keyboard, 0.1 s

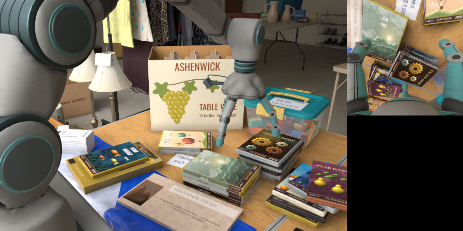R 194 406 868, -1 100 0, 68 1 73, 184, tips 0 -104 179, 90 52 179, -90 52 179. Camera 548, -1 38 92, 100 2 0

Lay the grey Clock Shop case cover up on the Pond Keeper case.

> d20 f2 q1
